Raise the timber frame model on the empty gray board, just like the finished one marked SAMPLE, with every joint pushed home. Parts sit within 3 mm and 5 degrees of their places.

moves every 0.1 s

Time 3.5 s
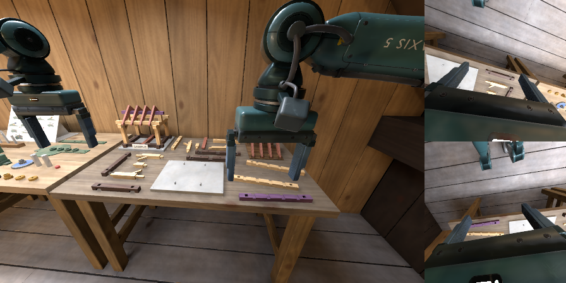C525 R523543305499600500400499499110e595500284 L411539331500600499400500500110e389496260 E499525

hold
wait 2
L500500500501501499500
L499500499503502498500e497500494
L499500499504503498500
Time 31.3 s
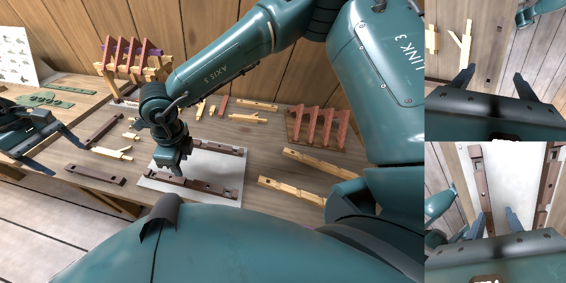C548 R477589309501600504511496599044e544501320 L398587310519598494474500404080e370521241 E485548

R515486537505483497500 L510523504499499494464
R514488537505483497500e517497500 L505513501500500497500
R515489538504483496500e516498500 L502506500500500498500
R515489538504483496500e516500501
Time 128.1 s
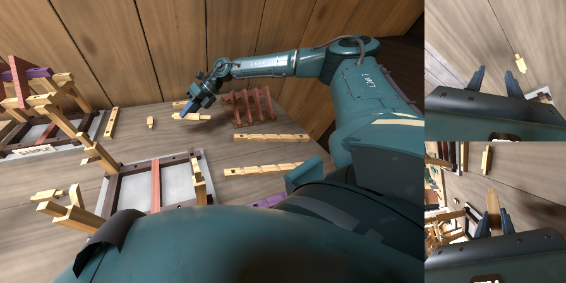C548 R473584359432570479551565556023e575528337 L368579272500600500551500586044e370541199 E470548

R503494488487514496500
R503494488487514496500
R503494488487513496500
R504495488487513496500e505489496
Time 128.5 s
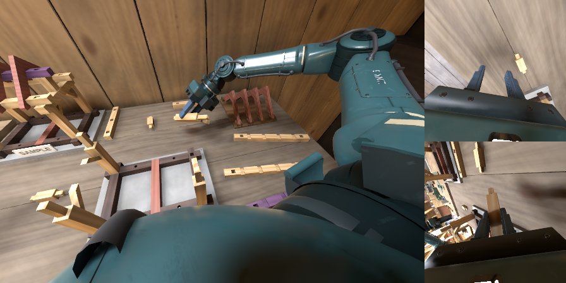C548 R474582355432570480563570534023e578525335 L368579272500600500551500586044e370541199 E470548

R504494487487514496500
R503494487487514496500
R503495488487513496500
R503495488487513496500
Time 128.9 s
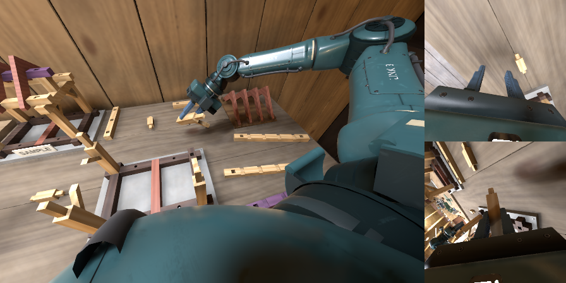C548 R475579349432570480572570502023e580521333 L368579272500600500551500586044e370541199 E470548

R504495488487513496500
R504496487487514496500e509499495
R503496487488514497500
R503495487487513497500e508500496
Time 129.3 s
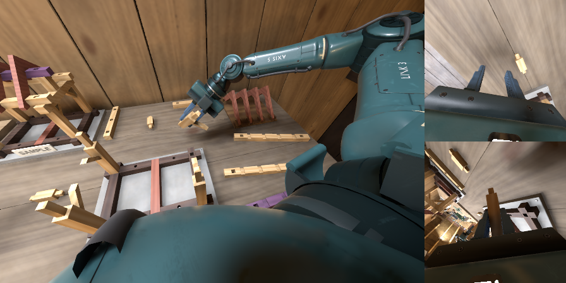C548 R477577343431570481573564474023e584519331 L368579272500600500551500586044e370541199 E470548

R503495487487513496500e509501496
R504497487487514496500e508503496
R504496487487514496500e507503496
R503496488487513496500
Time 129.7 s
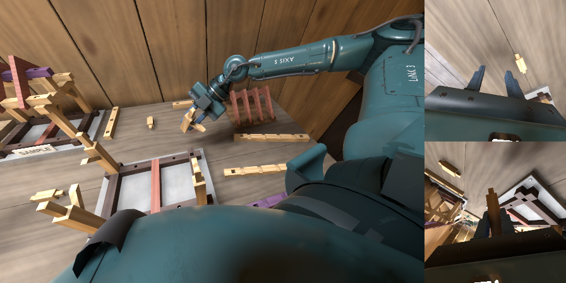C548 R478575337432570481568552448023e587520329 L368579272500600500551500586044e370541199 E470548

R503497487487513496500
R504497487487513497500e507504496
R504497487487514497500e507505496
R504499487487514496500e507503496
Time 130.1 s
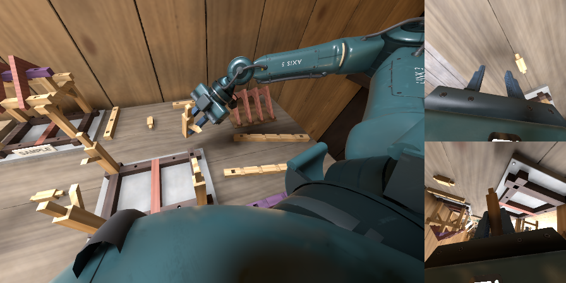C548 R480574332431570481557536426023e590521327 L368579272500600500551500586044e370541199 E470548

R503498486487513496500e505503497
R503499486487513496500
R504501487487514497500
R504502488487514497500e507505496
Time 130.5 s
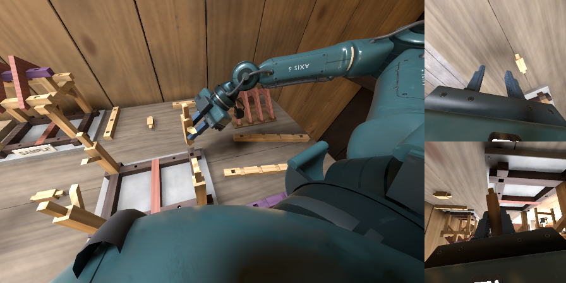C548 R481574327431570481544520412023e593521326 L368579272500600500551500586044e370541199 E470548

R503504489487513497500e504508498
R502506491488512497500
R502506494491509497500
R501504497495505498500
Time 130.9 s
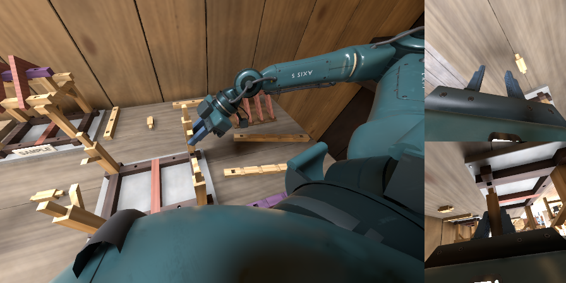C548 R483577323431570482527501404023e594523325 L368579272500600500551500586044e370541199 E470548

R500502499498502499500
R500501500499501500500
hold
hold
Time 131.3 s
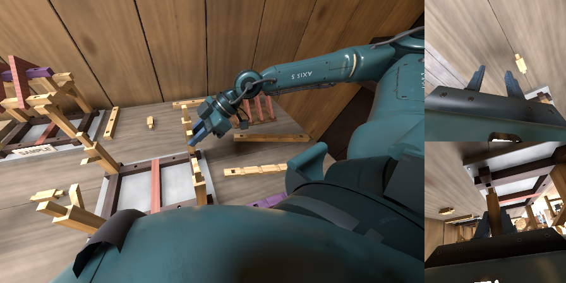C548 R483577323431570482526500403023e594523325 L368579272500600500551500586044e370541199 E470548

R500503501500500501500
R500506503500501502500
R500510503500501503500
R500512502
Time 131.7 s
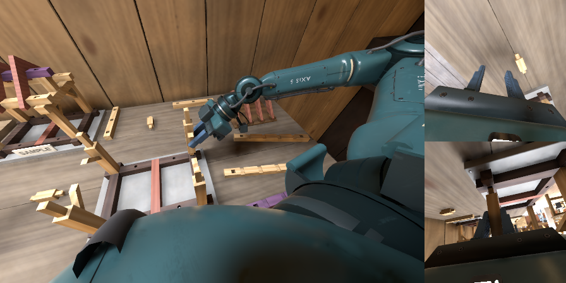C548 R483580324429568482525501403023e595524325 L368579272500600500551500586044e370541199 E470548

R500513501499500501500
R500513500
R500511500
R500508500
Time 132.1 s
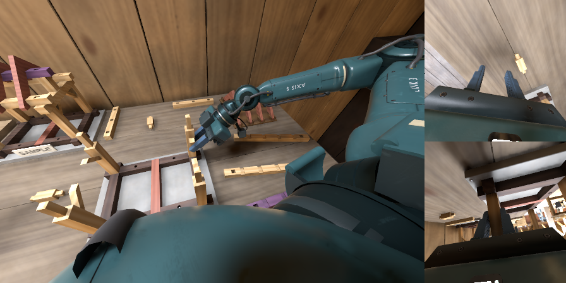C548 R482585324428567481525500403023e594526326 L368579272500600500551500586044e370541199 E470548

hold
R500503500
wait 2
R500502500500500500515
R500501500
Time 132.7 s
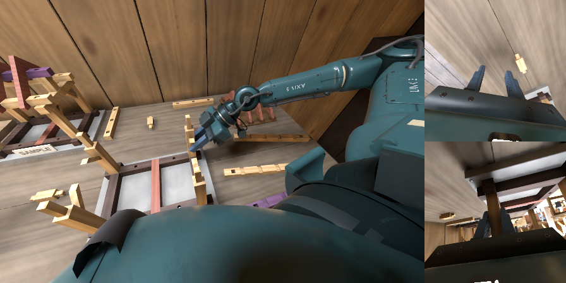C548 R483585324428567481525500403024e594527326 L368579272500600500551500586044e370541199 E470548

hold
hold
hold
R500499500
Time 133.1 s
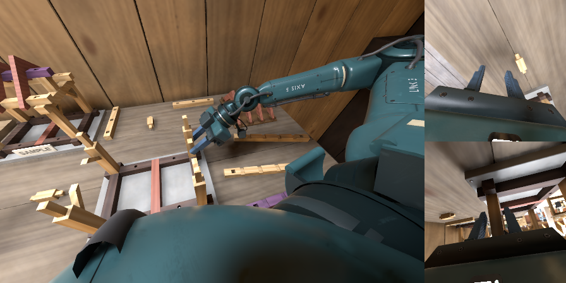C548 R482585324428567481525500403038e594527326 L368579272500600500551500586044e370541199 E470548

hold
hold
hold
R503497501
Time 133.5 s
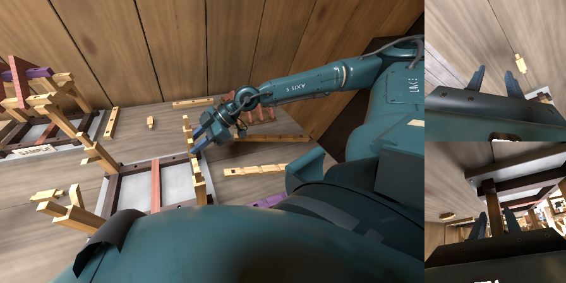C548 R482585324428567481525500403038e594527326 L368579272500600500551500586044e370541199 E470548

R508492502
R515485504
R520481507501500499500
R518483514502500497500
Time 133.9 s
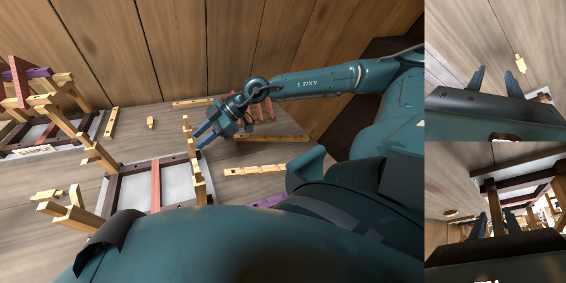C548 R489579326429568482525500403038e601528320 L368579272500600500551500586044e370541199 E470548

R512488523503501496497
R506494535505502494500
R503497544506502492500
R499500551507502492500
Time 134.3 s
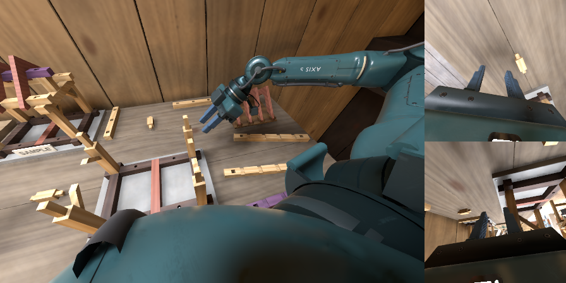C548 R492576340434575488523505403035e599526321 L368579272500600500551500586044e370541199 E470548

R497502553507502492500
R496504554507503491500
R495505554507503491500
R494506554508503491500
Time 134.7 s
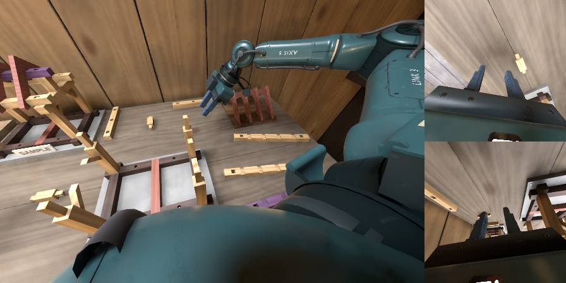C548 R491577363444583498521512403035e587521329 L368579272500600500551500586044e370541199 E470548

R493506553508503491500
R493507553508503491500
R493509553508503492500
R491512553508503492500
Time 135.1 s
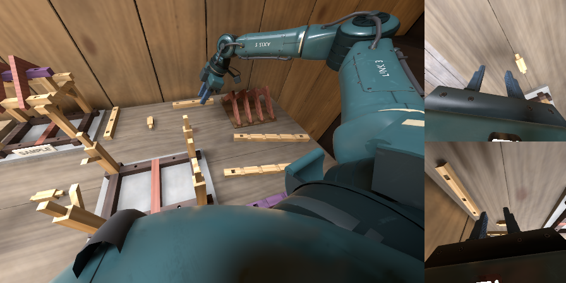C548 R487580386455589509519520404035e572520336 L368579272500600500551500586044e370541199 E470548

R491513551508502491500
R491515545508502492500
R491516538507502493500
R493514525505502495500
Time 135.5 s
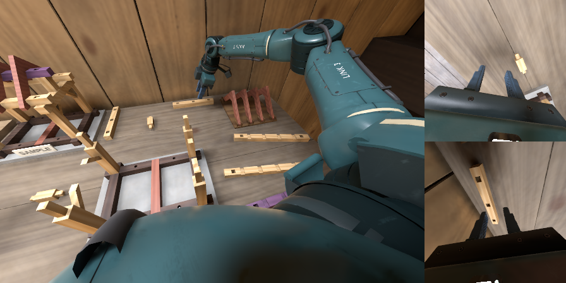C548 R484586405466592519519527406035e554523341 L368579272500600500551500586044e370541199 E470548

R495510514504501497500
R499506506
hold
hold
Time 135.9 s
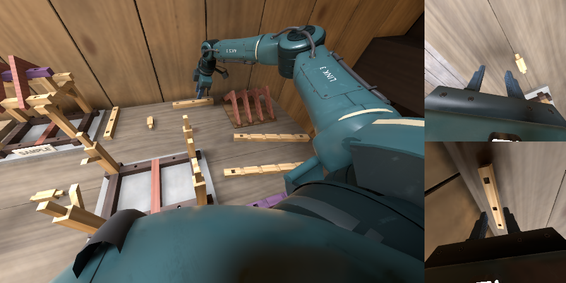C548 R482589409469592523519529406035e549525341 L368579272500600500551500586044e370541199 E470548

hold
R497506502
R494514504500501500500
R490523506
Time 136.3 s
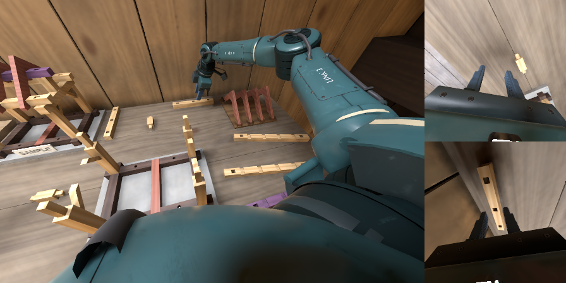C548 R481592410469592523519530406035e547527342 L368579272500600500551500586044e370541199 E470548

R489527507
R490524506500500501500
R493517504
R497509502
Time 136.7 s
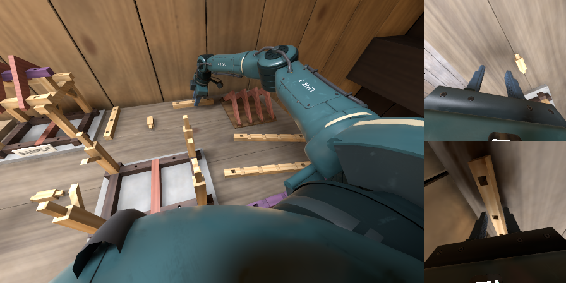C548 R477602412468592523518529406035e540534342 L368579272500600500551500586044e370541199 E470548

hold
hold
R500499500500500500465
R500500501
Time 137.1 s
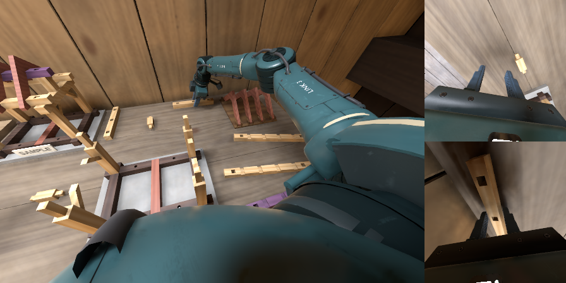C548 R477603412468592523518530406029e540535342 L368579272500600500551500586044e370541199 E470548

hold
hold
hold
hold
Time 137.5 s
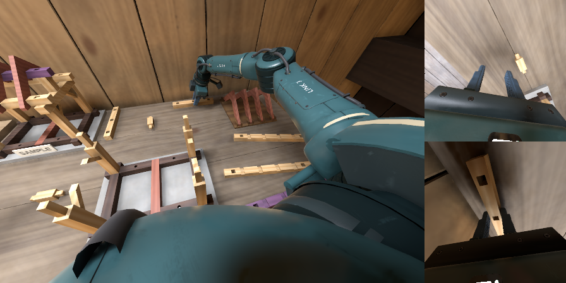C548 R477602413468592523518530406025e539535342 L368579272500600500551500586044e370541199 E470548

R500499500
R500493499
R499485496500498499500
R497478492500495498500
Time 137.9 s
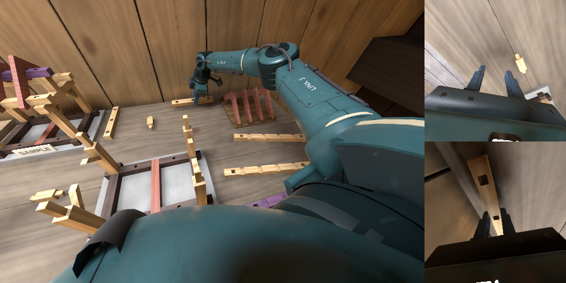C548 R477598411469592522521529407023e540533342 L368579272500600500551500586044e370541199 E470548

R493473482500492496500
R489472471500488494500e505472497
R486471463499486493500
R484471459499485493500
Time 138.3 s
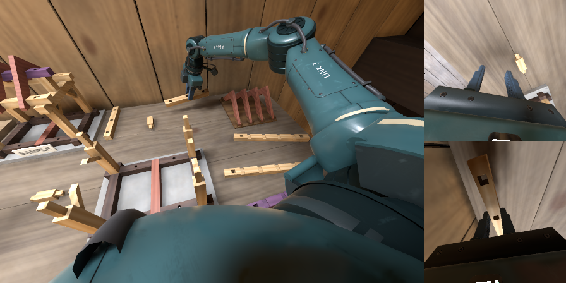C548 R471585398473595517540527412023e542522341 L368579272500600500551500586044e370541199 E470548

R483472457499484494500
R483473457498484494500
R483474456498483494500
R482475456498483494500
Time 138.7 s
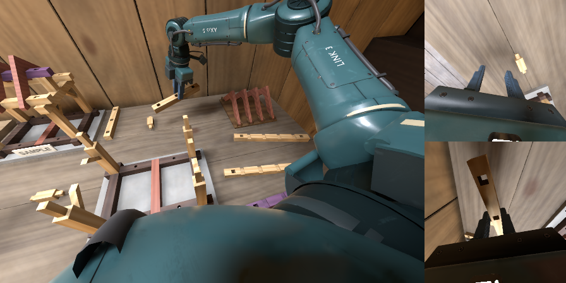C548 R464574379479597509562521425023e542513338 L368579272500600500551500586044e370541199 E470548

R482475455498484495500
R482475455498484495500
R483477456497484495500
R482477454497483496500
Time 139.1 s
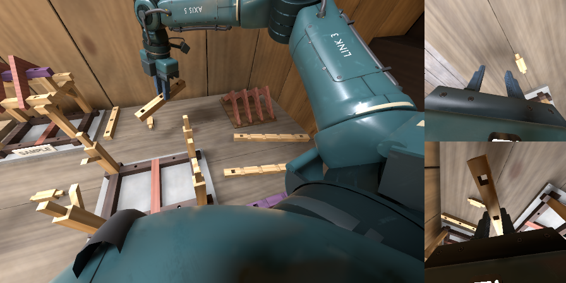C548 R456563360485599502580513442023e537506335 L368579272500600500551500586044e370541199 E470548

R482477455497483496500
R482478455496483496500
R482479455496484497500
R482480455496484497500
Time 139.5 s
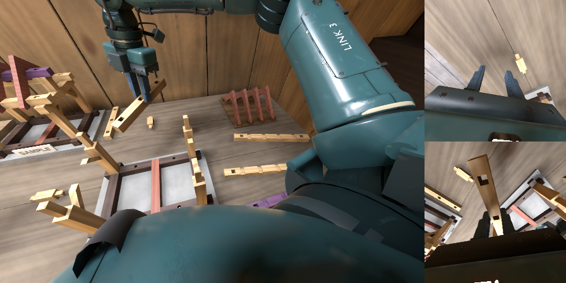C548 R449554340491599494593506463023e529501331 L368579272500600500551500586044e370541199 E470548

R482480453496483497500
R482481454496484498500e477490486
R481482454496484498500
R481483453496484498500
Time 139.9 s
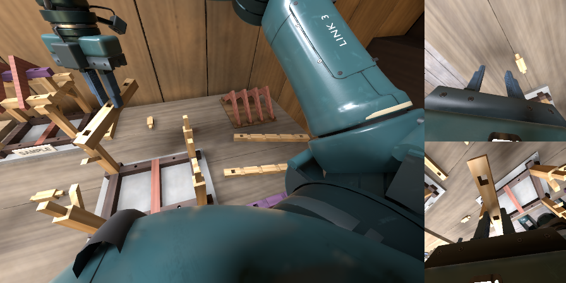C548 R440546319497599486599501487023e519497325 L368579272500600500551500586044e370541199 E470548

R481486452495484499500
R481489452495484499500
R482494455495485499500
R484499459495486500500
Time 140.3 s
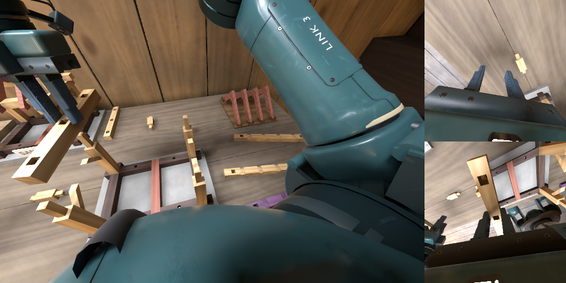C548 R433542299503598479599500511023e507497318 L368579272500600500551500586044e370541199 E470548

R488507469496489500500
R492512479497491500500
R495513488497494500500
R498510495498496500500
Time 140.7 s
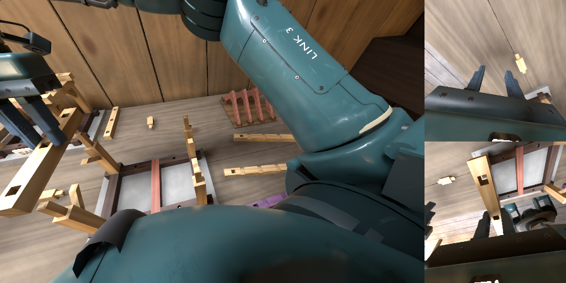C548 R429546291506597475597500523023e501500315 L368579272500600500551500586044e370541199 E470548

R500506498
hold
hold
R500500501
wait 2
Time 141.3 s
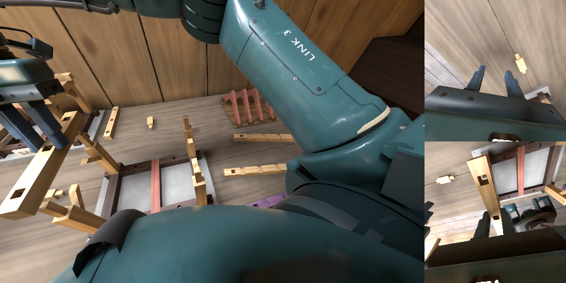C548 R429547291506597475597500524023e501501316 L368579272500600500551500586044e370541199 E470548

R499504499
R499508498499499501500
R499513498
R500515499
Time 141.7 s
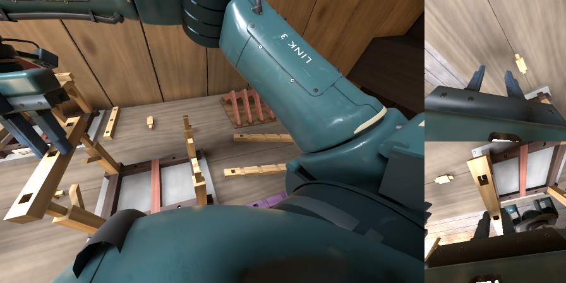C548 R429551290505597474597501525023e501502316 L368579272500600500551500586044e370541199 E470548

R500517499
R500517500
R500517500
R500516500
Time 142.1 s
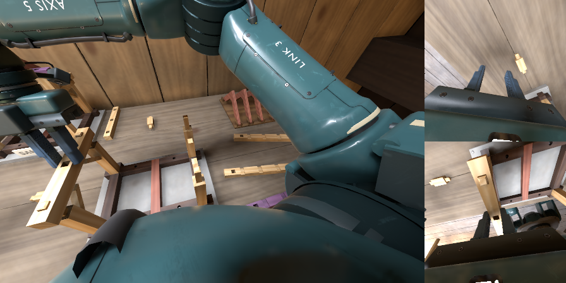C548 R429559290505596474597501525023e500505318 L368579272500600500551500586044e370541199 E470548

R500512500
R500509500
hold
hold
hold
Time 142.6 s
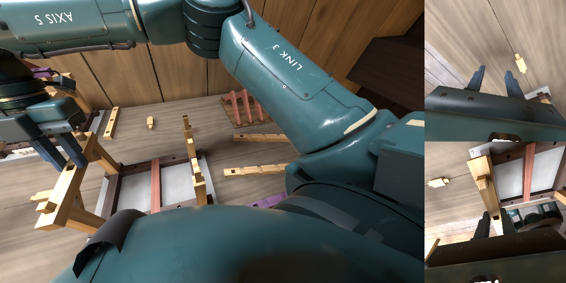C548 R429562290505596474597502525023e500507319 L368579272500600500551500586044e370541199 E470548

R500502500500500500515
R500501500
R500500500
hold
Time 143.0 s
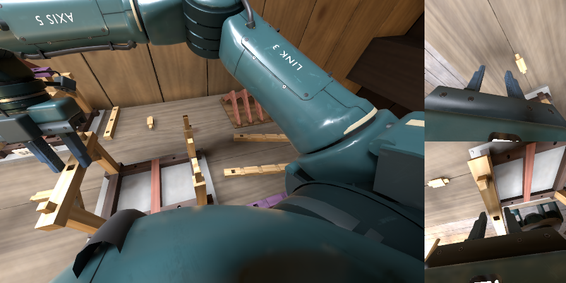C548 R429562290505596474597502524038e501507319 L368579272500600500551500586044e370541199 E470548

hold
hold
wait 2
R500495501
R500487502
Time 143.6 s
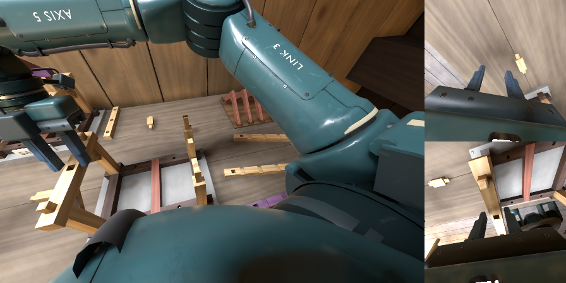C548 R429560290505596474597502525038e501506319 L368579272500600500551500586044e370541199 E470548

R500475503501499500500
R502466505501497501500
R508465509501493502500
R515471514501489503506
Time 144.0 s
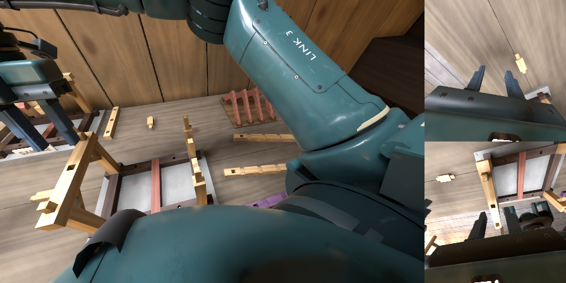C548 R431546293504597476595504532039e502501318 L368579272500600500551500586044e370541199 E470548

R525480521501485503500
R533486526502483504500
R539493530502482504500
R542498531502481504500e542499521
